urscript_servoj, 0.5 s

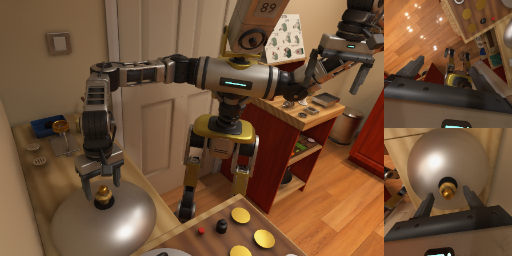R joints 93 47 -93 72 -88 90 154, 537 -325 117, 1 0 -100, 78 -63 0, 70. L joints -15 141 52 93 143 -107 42, 335 226 431, 0 0 -100, 0 -100 0, 110. Torso joints 418. Base. Camera 1012 -55 656, -84 -8 -53, -16 98 10
servoj([1.6252, 0.8274, -1.6151, 1.2616, -1.5364, 1.5726, 2.6797]) # right
rq_move(92) # right
servoj([-0.2655, 2.4567, 0.9133, 1.6147, 2.4887, -1.8641, 0.7338]) # left
rq_move(0) # left
set_torso([0.418])
set_base([0.000, 0.000, 0.0000])

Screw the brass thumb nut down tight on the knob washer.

servoj([1.7240, 0.8297, -1.5783, 1.2665, -1.5027, 1.7009, 2.6641]) # right
servoj([-0.2647, 2.4561, 0.9133, 1.6161, 2.4889, -1.8639, 0.7344]) # left
set_base([0.000, 0.000, 0.0003])
